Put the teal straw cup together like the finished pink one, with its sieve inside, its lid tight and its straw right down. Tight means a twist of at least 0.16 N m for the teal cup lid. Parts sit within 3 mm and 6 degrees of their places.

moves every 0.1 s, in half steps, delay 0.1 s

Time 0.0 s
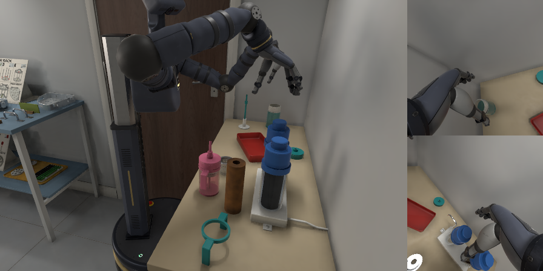C525 R552547432500600500600500507096t515488623i521606624m504606625r487607622l472604602e465519384 L590563539500600500400500492096t515512623i521394624m504394625r487393622l472396602e528575574

hold
B497500500
B489500500
B479500500
B469500501
B459500501
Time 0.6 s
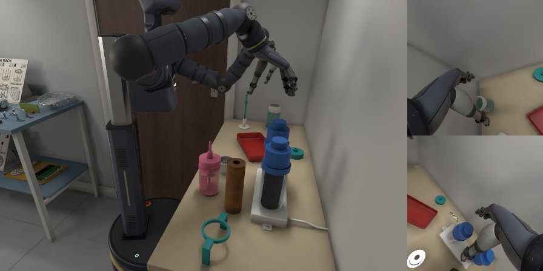C525 R547547432500600500600500507096t515488623i521606624m504606625r487607622l472604602e461518383 L585564539500600500400500492096t515512623i521394624m504394625r487393622l472396602e524575573

B451500501
B445500501
B439500501
B435500501
B434500501
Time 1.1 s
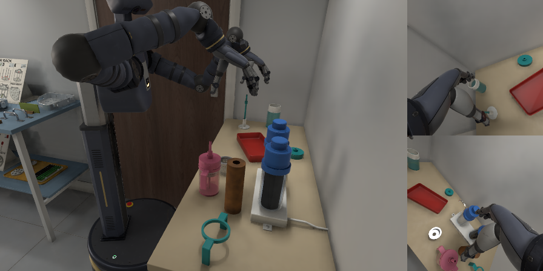C525 R517547430500600500600500508096t515488623i521606624m504606625r487607622l472604602e433518381 L555564537500600500400500492096t515512623i521394624m504394625r487393622l472396602e496575571

B434500501
B435500501
B439500501
B444500501
B451500501
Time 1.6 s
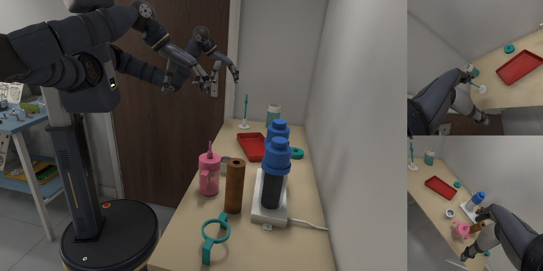C525 R479547428500600500600500508096t515488623i521606624m504606625r487607622l472604602e392519378 L516563534500600500400500491096t515512623i521394624m504394625r487393622l472396602e454575568

B459500501
B468500500
B477500500
B488500500
hold
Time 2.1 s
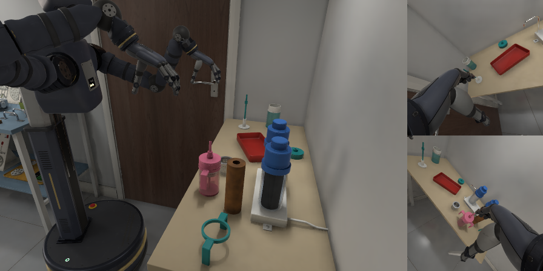C525 R463547426500600500600500508096t515488623i521606624m504606625r487607622l472604602e378519377 L500563533501600500400501491096t515512623i521394624m504394625r487393622l472396602e439575567

hold
hold
hold
hold
hold
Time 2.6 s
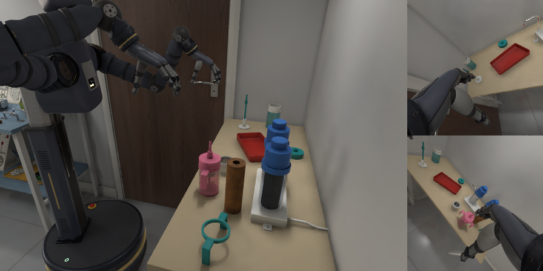C525 R464547426500600500600500508096t515488623i521606624m504606625r487607622l472604602e377519377 L501563533500600500400500491096t515512623i521394624m504394625r487393622l472396602e438575567

hold
hold
B500500497
B500500488
B500500474
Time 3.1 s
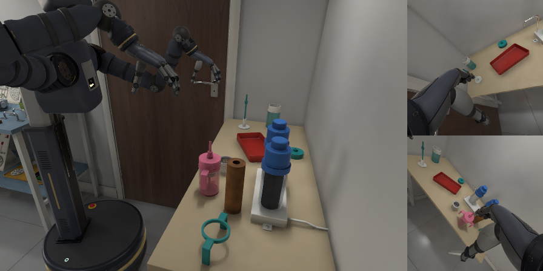C525 R462547425500600500600500507096t515488623i521606624m504606625r487607622l472604602e375519376 L501563531500600500400500492096t515512623i521394624m504394625r487393622l472396602e439575566

R498500496 B500500461
L499500494 B500500450
B500500441
B500500434
L500498500 B500500429
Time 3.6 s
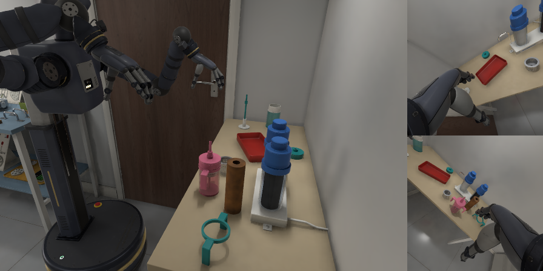C525 R443547404500600500599500487096t515488623i521606624m504606625r487607622l472604602e348519374 L502563500500600500401500512096t515512623i521394624m504394625r487393622l472396602e448575547

R497498501 B500500426
B500500426
R498500499 L498500499 B500500428
B500500433
B500500441
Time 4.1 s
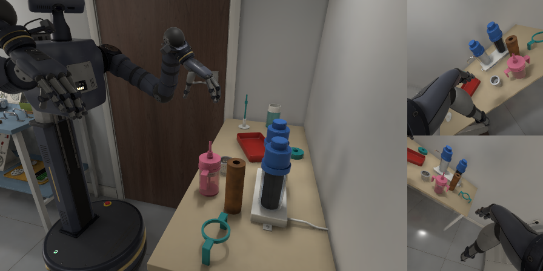C525 R413547384500600500593500463096t515488623i521606624m504606625r487607622l472604602e317519378 L495563462500600500407500537096t515512623i521394624m504394625r487393622l472396602e454575524

L501500503 B500500450
R502500504 L502500504 B500500461
L502500504 B500500473
R503500502 L502500504 B500500487
L502500504 B503500497
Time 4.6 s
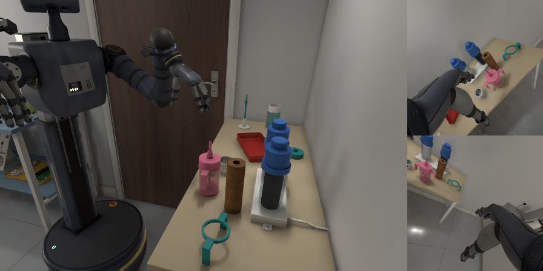C525 R393547376500600500586500449096t515488623i521606624m504606625r487607622l472604602e294519386 L486563441500600500414500551096t515512623i521394624m504394625r487393622l472396602e455575505

R503498502 B512500501
B524500501
B535500500
B545500500
B553500500
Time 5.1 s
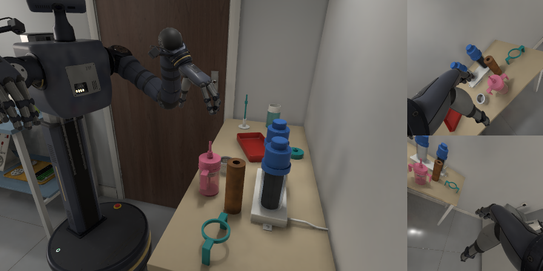C525 R406547368500600500586500449096t515488623i521606624m504606625r487607622l472604602e307519378 L498563434500600500414500551096t515512623i521394624m504394625r487393622l472396602e468575498

B559500499
B563500499
B565500499
B564500499
B560500499
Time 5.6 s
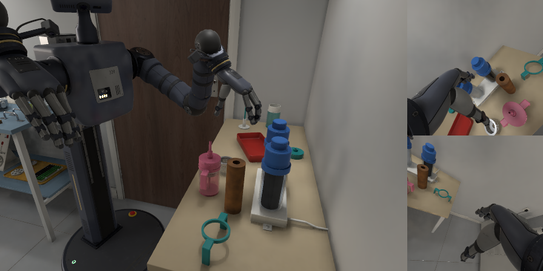C525 R433547352500600500586500449096t515488623i521606624m504606625r487607622l472604602e330519364 L525563417500600500414500551096t515512623i521394624m504394625r487393622l472396602e491575483

B555500500
B548500500
B538500500
B527500500
L495496504 B516500500
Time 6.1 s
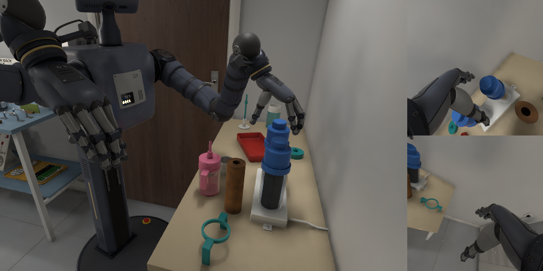C525 R456547339500600500586500448096t515488623i521606624m504606625r487607622l472604602e354519350 L548564403500600500414500551096t515512623i521394624m504394625r487393622l472396602e515575469

hold
hold
hold
hold
hold
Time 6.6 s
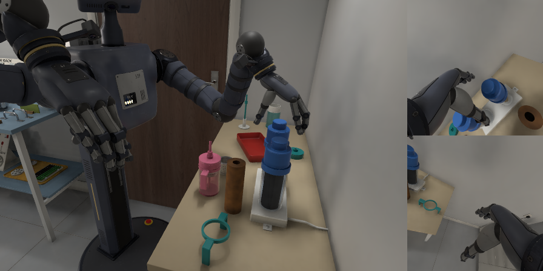C525 R457547338500600500586500448096t515488623i521606624m504606625r487607622l472604602e358519348 L549563403500600500414500551096t515512623i521394624m504394625r487393622l472396602e519575467

hold
hold
hold
hold
Li501500500r500505501
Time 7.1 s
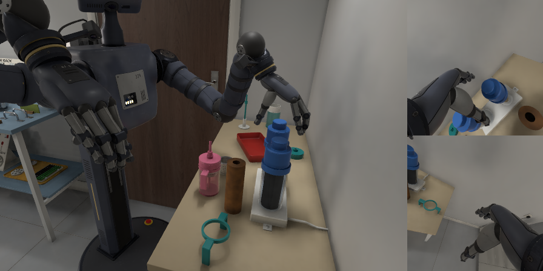C525 R457547338500600500586500448096t515488623i521606624m504606625r487607622l472604602e358519348 L550563403500600500414500551096t515512623i521394624m504394625r487393622l472396602e519575467

Lm501500500r500528499l501515506
Li502500500m502500500r501560478l505546502
Lr502559452l507563477
Lr504534448l506547454
Ll504519458
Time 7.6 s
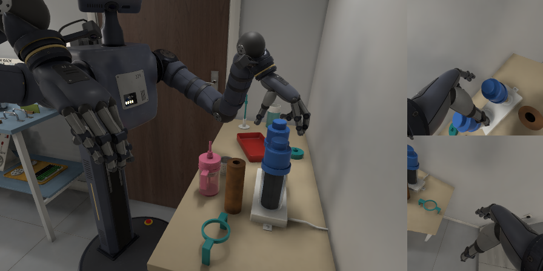C525 R457547338500600500586500448096t515488623i521606624m504606625r487607622l472604602e358519348 L550563403500600500414500551096t515512623i523395624m506394625r490458588l477454594e519575467

Ll500500480
Lr500499497l501500496
L501496506498496499500t500494501i501508501m500507500r500500499l500499497e524484522
L507496526500486500500t500488501m500512500r500500499e562458567
L517498553500472500500t500492501i500507501m500511500e577440595
